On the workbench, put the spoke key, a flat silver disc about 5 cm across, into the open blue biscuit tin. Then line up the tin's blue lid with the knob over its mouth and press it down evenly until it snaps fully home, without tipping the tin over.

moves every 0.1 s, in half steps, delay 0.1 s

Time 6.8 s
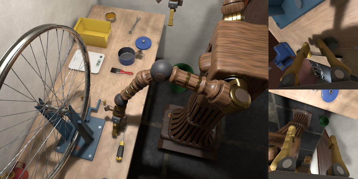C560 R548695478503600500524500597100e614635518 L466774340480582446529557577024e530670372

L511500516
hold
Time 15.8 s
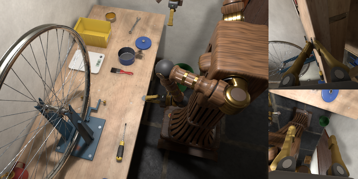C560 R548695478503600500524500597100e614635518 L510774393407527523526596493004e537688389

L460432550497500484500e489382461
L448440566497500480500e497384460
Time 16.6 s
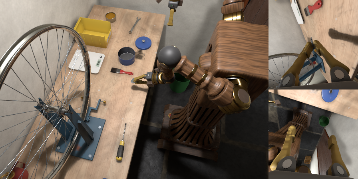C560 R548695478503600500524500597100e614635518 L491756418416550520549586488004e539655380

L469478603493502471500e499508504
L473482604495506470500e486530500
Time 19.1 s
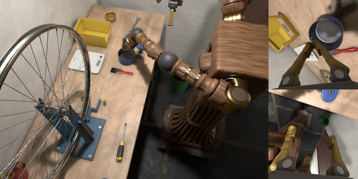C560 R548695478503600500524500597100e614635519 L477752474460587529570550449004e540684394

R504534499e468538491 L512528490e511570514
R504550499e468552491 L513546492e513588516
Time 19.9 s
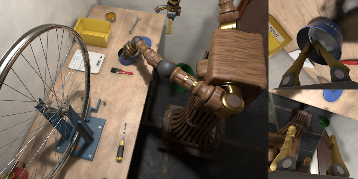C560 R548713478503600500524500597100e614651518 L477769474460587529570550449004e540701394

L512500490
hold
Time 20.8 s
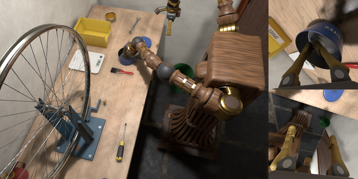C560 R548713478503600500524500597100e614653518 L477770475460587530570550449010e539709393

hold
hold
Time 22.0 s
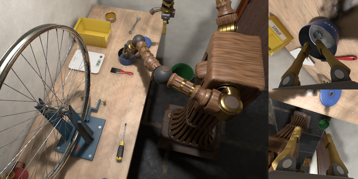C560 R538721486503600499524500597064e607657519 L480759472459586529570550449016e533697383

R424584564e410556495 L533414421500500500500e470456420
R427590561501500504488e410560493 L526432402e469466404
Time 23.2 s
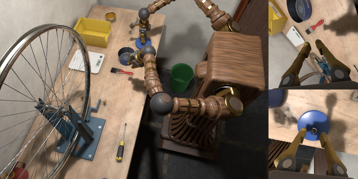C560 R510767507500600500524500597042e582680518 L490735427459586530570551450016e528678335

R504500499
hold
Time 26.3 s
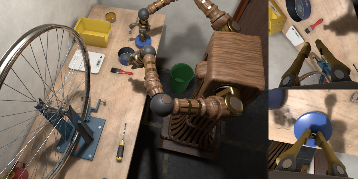C560 R509762505500600500524500597015e582678517 L490735427459586530570551449016e528678335

R445428428e429506427
R432460412e412528412
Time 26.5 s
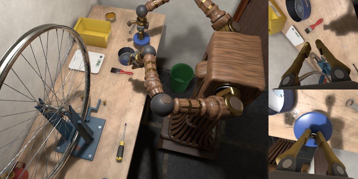C560 R504754500500600500524500597015e579675512 L490735427459586530570551449016e528678335

R427484405e404546401
R426500403e402560391
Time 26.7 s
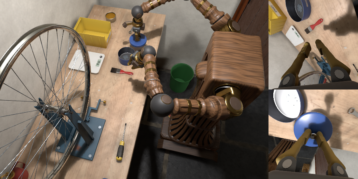C560 R497753491501600500524499597015e572676505 L490735427459586530570551449016e528678335

R429506407
R441506419
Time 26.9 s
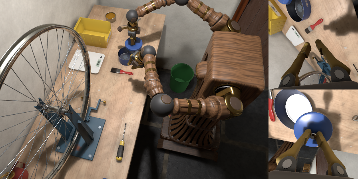C560 R489753483501600500524499597015e565679497 L490735427459586530570551449016e528678335

R456506431
R473506448
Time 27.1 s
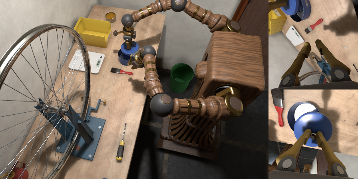C560 R484754476501600500524500597015e561682489 L490735427459586530570551449016e528678335

R488504464500498500500
R499502480
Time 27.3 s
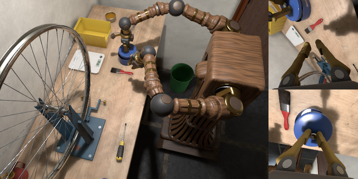C560 R481754472501600500524500597015e558685485 L490735427459586530570551449016e528678335

hold
hold
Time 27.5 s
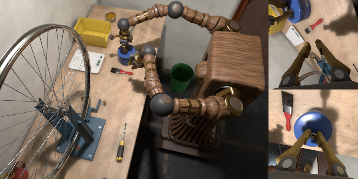C560 R480754472501600500524500597015e558685484 L490735427459586530570551449016e528678335

hold
hold
R515502495
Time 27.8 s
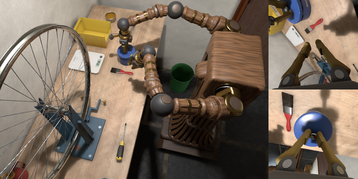C560 R480754472501600500524500597015e558685484 L490735427459586530570551449016e528678335

R515504495
R517512495
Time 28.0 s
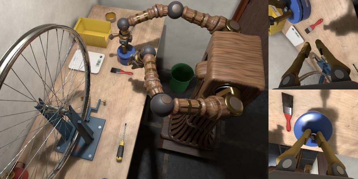C560 R480754472501600500524500597015e558686483 L490735427459586530570551449016e528678335

R519520495
R519524495
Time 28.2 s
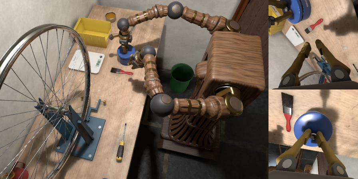C560 R480755472501600500524500597015e558686484 L490735427459586530570551449016e528678335

R518522497
R515520495
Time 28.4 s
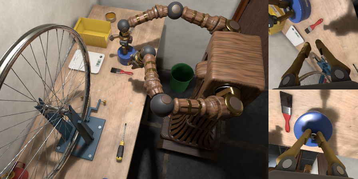C560 R480757472501600500524500597015e557687484 L490735427459586530570551449016e528678335

R515520495
R515522495
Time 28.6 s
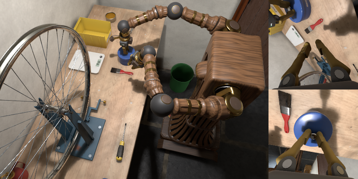C560 R480759472501600500524500597015e557688484 L490735427459586530570551449016e528678335

R515522495
R515522495
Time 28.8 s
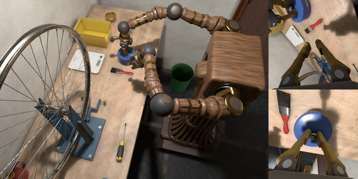C560 R480761472501600500524500597015e557688484 L490735427459586530570551449016e528678335

R515522495
R517522495500498500500
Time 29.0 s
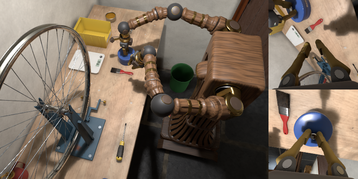C560 R480761472500600500524500597015e557689484 L490735427459586530570551449016e528678335

hold
hold
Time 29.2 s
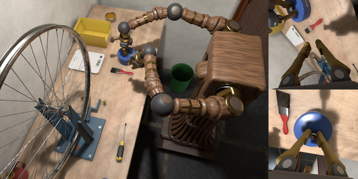C560 R480761472500600500524500597015e557688484 L490735427459586530570551449016e528678335

hold
R517514495
R517508495500500498523
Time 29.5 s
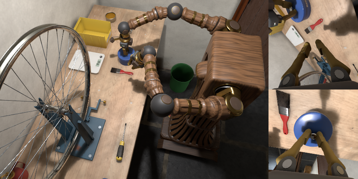C560 R480761472500600500524500597015e557688484 L490735427459586530570551449016e528678335

R517506495
hold
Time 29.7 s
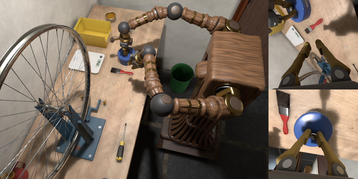C560 R480760472500600500524500597020e557688484 L490735427459586530570551449016e528678335

hold
hold
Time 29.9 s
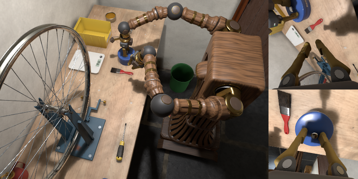C560 R480760471500600500524500597038e557688484 L490735426459586530570551449016e528678335

hold
R514508502502498498503
R514494500
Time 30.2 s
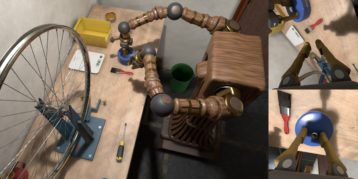C560 R480760471500600500524500597038e557688484 L490735427459586530570551449016e528678335

R516476499502498498504
R522442496500498500500
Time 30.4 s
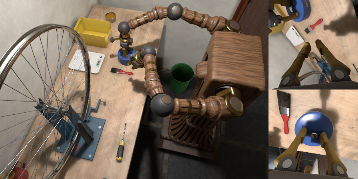C560 R480760472501600500524500597043e557687484 L490735427459586530570551449016e528678335

R529416493
R543408491500500502500e507474503
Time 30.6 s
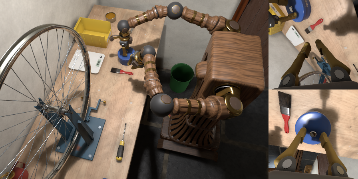C560 R481754472500600500524500597044e559682485 L490735427459586530570550449016e528678335

R555420487
R556442486
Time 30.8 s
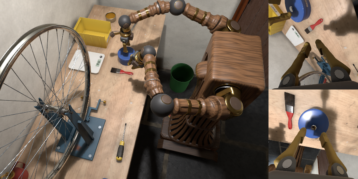C560 R484745471499600500524500597044e563676488 L490735427459586530570551449016e528678335

R545460488
R527480493
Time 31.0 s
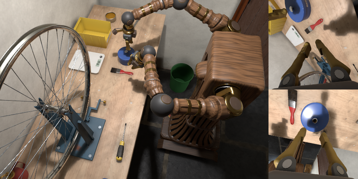C560 R488740470499600500524500597044e566672490 L490735427459586530570551449016e528678335

R514492498500500498500
hold
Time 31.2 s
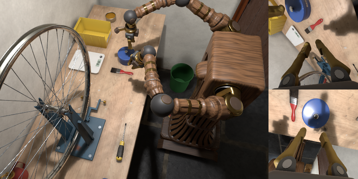C560 R490739469499600500524500597044e566671491 L490735427459586530570551449016e528678335

hold
hold
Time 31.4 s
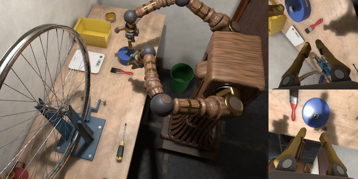C560 R490739469500600500524500597044e566671491 L490735427459586530570551449016e528678335

hold
hold
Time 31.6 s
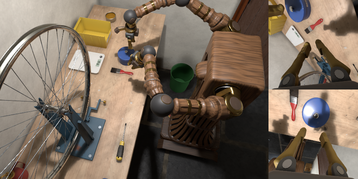C560 R490739469500600500524500597044e566671491 L490735427459586530570551449016e528678335

R506500501
hold
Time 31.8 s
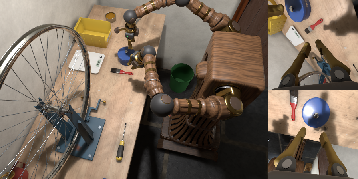C560 R490739469500600500524500597044e566671491 L490735427459586530570551449016e528678335

R506500501
hold
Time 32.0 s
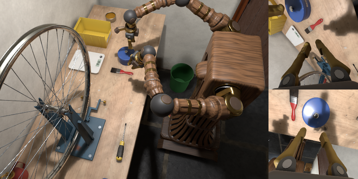C560 R490739470500600500524500597044e566671491 L490735427459586530570551449016e528678335

hold
hold
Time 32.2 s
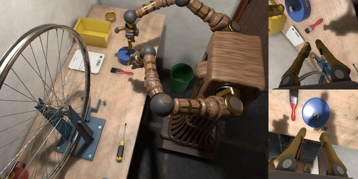C560 R490739470500600500524500597044e566671491 L490735427459586530570551449016e528678335

done
